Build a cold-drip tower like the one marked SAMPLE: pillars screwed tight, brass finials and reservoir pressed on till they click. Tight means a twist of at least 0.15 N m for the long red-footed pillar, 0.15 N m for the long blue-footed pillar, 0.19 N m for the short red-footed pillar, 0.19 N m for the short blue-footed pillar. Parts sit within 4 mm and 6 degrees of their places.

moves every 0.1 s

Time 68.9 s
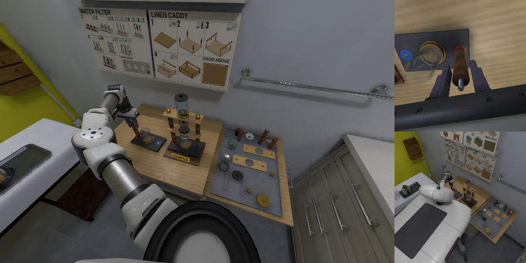C547 R405641392499600500402499520034e432573306 E504547

hold
R500500500500500500496
hold
R500500500500500500496
hold
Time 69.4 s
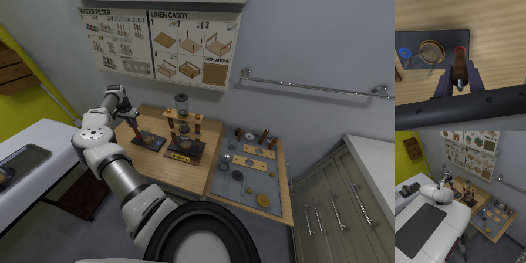C547 R405641392499600500402499518024e432573306 E504547

R501500500500500500496
hold
R501500500500504500496
R501501500500524500500
R501502500500546500500
R501503500500556500500
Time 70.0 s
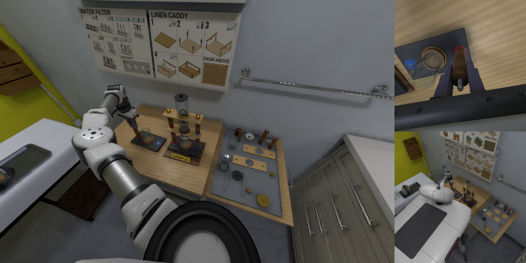C547 R405641392499600500409499541024e432573306 E504547

R501503500500558500500
R501503500500558500500
R501503500500558501500
R501503499500558501500
R501503499500558500500
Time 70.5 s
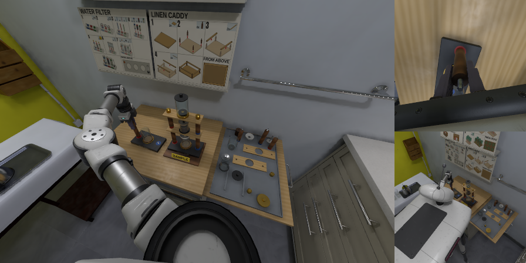C547 R405641392499600500503500600024e432575306 E504547

R501503499500558500500
R501503499500558500500
R501503499500558500500
R501503499500558500500
R501503499500558500500
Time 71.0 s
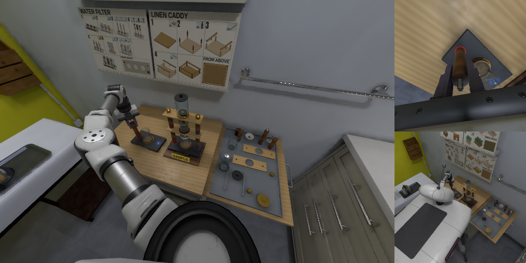C547 R405641392500600500589500545024e432576306 E504547

R501503499500558500500
R501503499500558500500
R501503499500558500500
R501503499500558500500
R500503499500558500500
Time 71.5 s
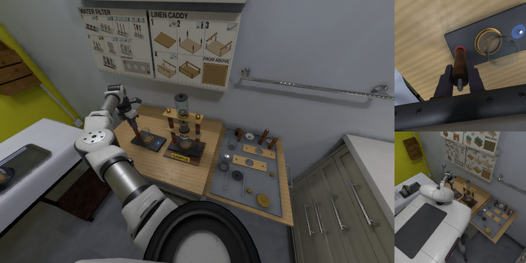C547 R405641392500600500582500443024e432576306 E504547

R500503499500558500500
R500503499500558500500
R500503499500558500500
R500503499500559500500
R500503499500559500500
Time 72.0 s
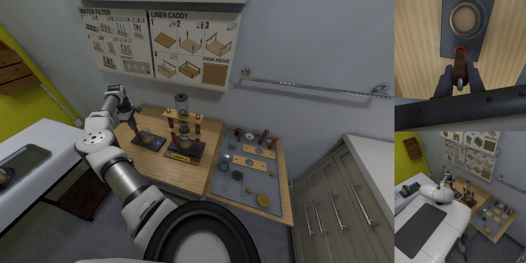C547 R405641392500600500489500401024e432577306 E504547

R501503499500559501500
R500502500501559501500
R500502500500555500500
R500502500500534500500
R500502500500513500500
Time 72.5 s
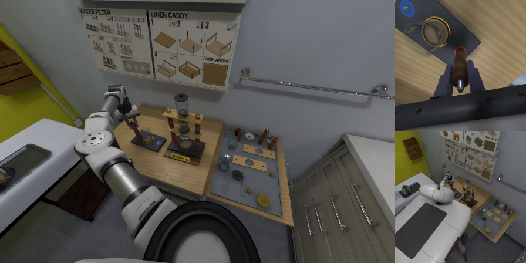C547 R405642392499600500414499450025e431578305 E504547

hold
hold
R500500500
R500499500500500500515
R500498500500500500510
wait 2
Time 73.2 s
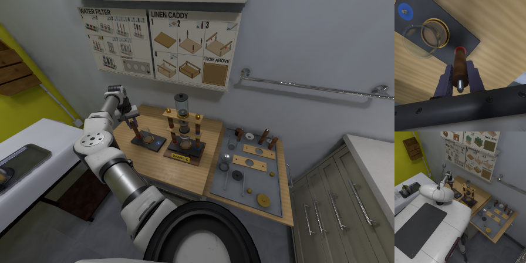C547 R405642392499600500412499452027e431578305 E504547

hold
hold
R500501500500496500500
R500501500500478500500
R500500499500459499500
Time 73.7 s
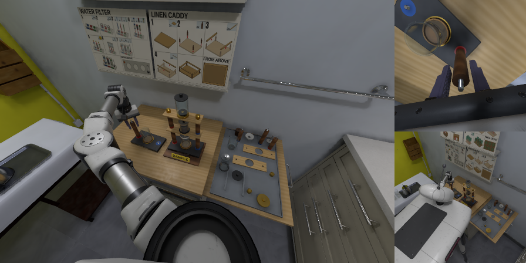C547 R405641392499600500420499440034e431577305 E504547

R500500500500451499500
R500500500500449500500
R500500500500448500500
R500500500500448500500
R500500500500448500500
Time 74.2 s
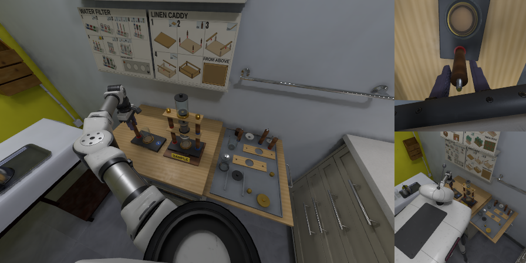C547 R405641392499600500503500400034e431577305 E504547

R500500500500452500496
R500500500500470500500
hold
hold
R500500500500500500496
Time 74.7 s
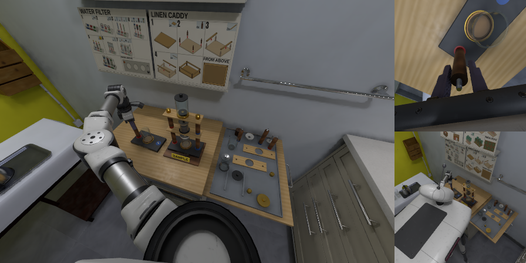C547 R405641392499600500547500412030e431576305 E504547

hold
R500500500500500500496
hold
R501500499500500500496
hold
R500501499500504499496
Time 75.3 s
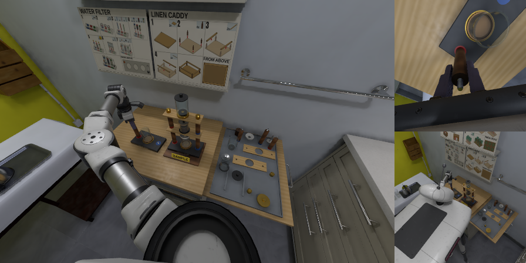C547 R405641392499600500547500412024e431576305 E504547

R500502499500522500500
R501503499500542500500
R502504499500551500500
R502503499500553501500
R501503499500554501500
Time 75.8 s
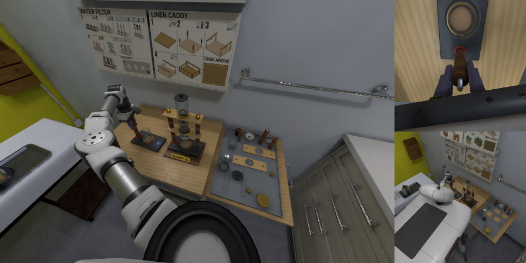C547 R405641392500600500480500402025e431577305 E504547

R500502499500554500500
R500502499500553500500
R500502500500550500500
R500501500500532500500
R500501500500512500500
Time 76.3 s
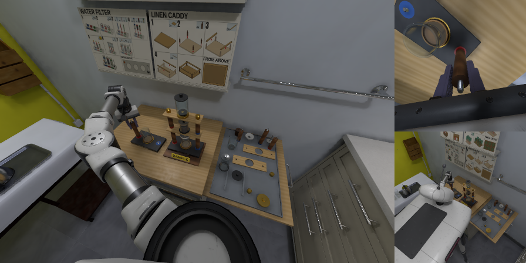C547 R405642392499600500413499451025e431578305 E504547

hold
hold
R500501500500501500515
hold
hold
hold
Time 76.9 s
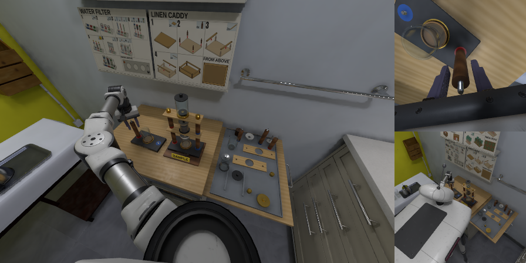C547 R405642392499600500412499453039e431578305 E504547

hold
hold
R500494500
R500485500
R500476500
R500471500
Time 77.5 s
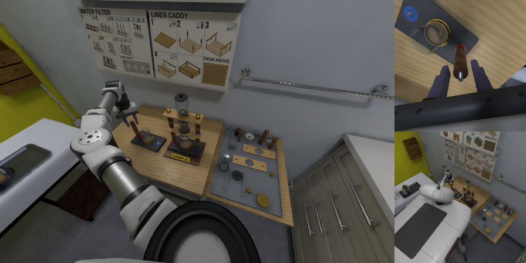C547 R405635392499600500412499453039e431575305 E504547

R504471497
R512474492500500499500
R523473485
R535468478500501500500
R544464473500502500503
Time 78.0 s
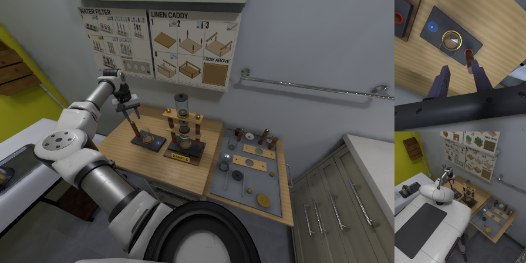C547 R417618384499600501411500454039e425565295 E504547

R549463470500503499500
R551464468499503499504
R552465468499503499500
R553467468499504499500
R554469468499504499500
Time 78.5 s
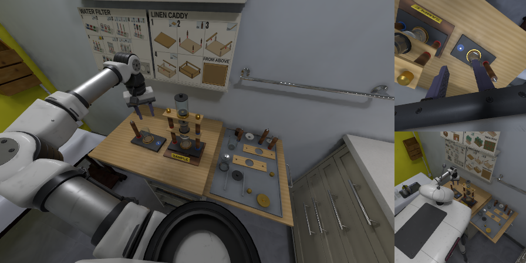C547 R444599367499600501408499460043e421553281 E504547

R556472469499503499500
R558476469499503499500
R560485471499504499500e505484497
R563496474499504499500e508487506
R566507480499504499500e509497519
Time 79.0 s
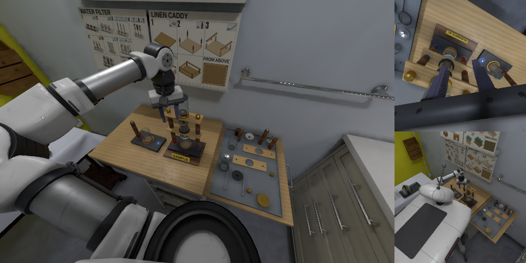C547 R473591353499600501406499465043e423543278 E504547

R567515488499504499500e510512534
R568519494500503499500e516511542
R568518497500503499500
R568516499500503499500
R568515500500503499500e534512551
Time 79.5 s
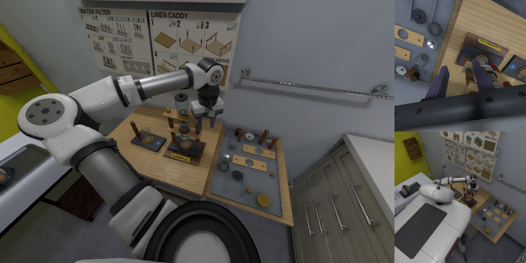C547 R513601349499600501404500471043e434545299 E504547

R568514502500503500500e540515552
R569514503
R569514503500502499500
R568514505500503499500
R567515508
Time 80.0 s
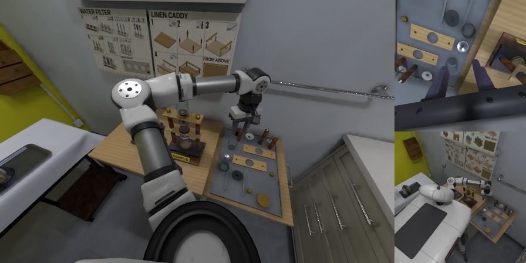C547 R550609350499600500403499476043e460550324 E504547

R567516510500502499500
R566518512
R564520516501502499500
R561524521
R557529526501501500500
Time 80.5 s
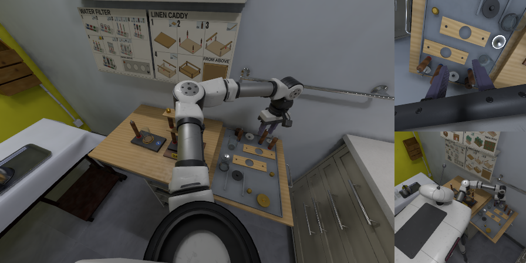C547 R585620358500600499402499478043e494557336 E504547

R551534533501501500500
R543538539501501499500
R533540543501501499500
R524541544501501499500
R514536539
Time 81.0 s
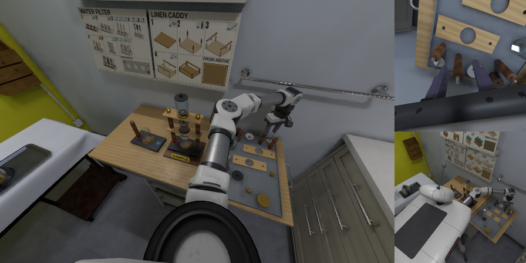C547 R604640379499600499402499480043e524572335 E504547

R507527530
R502516519
R499507509
R499501504
hold
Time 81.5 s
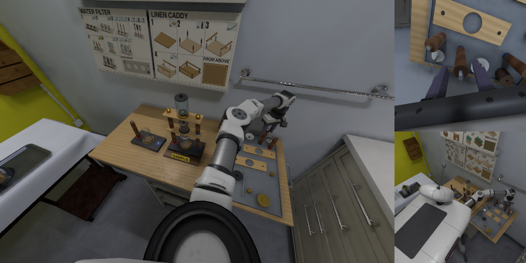C547 R605646385500600500402500480043e532578333 E504547

hold
hold
R499506501
R498513501
R499516500
R499514500500500500496
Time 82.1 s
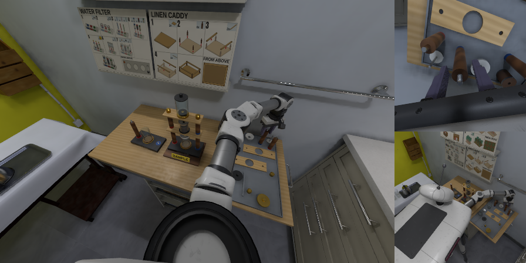C547 R605651385500600500402500480043e532581333 E504547

R500508500
hold
hold
R500500500500500500496
hold
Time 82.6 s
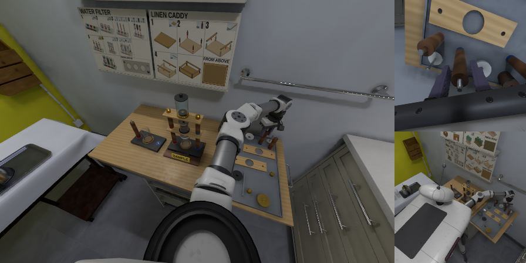C547 R605653385500600500402500480036e533582333 E504547

R500500500500500500496
hold
R500500500500500500496
hold
R500500500500500500496
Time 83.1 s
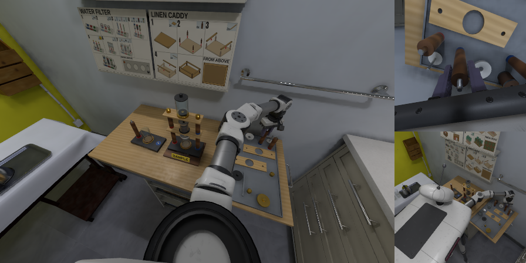C547 R605653385500600500402500480028e533582333 E504547

hold
R500500500500500500496
hold
R500500500500500500496
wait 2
R500495500
R500489500
R500486500
